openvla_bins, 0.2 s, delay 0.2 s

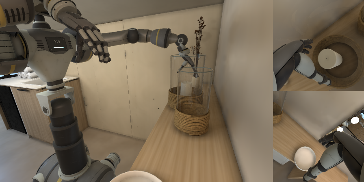R -119 -86 351, 6 95 31, 91 8 -41, 81, tips 13 -10 103, 18 89 104, 3 90 105, -11 90 102, -24 88 86. L 305 -109 837, -28 87 40, -92 -36 16, 81, tips 11 1 105, 21 -116 87, 3 -114 98, -12 -102 97, -29 -99 77. Camera 1285, -6 -95 -31

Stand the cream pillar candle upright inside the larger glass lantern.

128 128 128 128 128 128 255 128 128 128 128 128 128 128 128 128 128 128 128 128 128 128 126 95 117 128 128 128 255 128 128 128 128 128 128 128 128 128 128 128 128 128 128 128
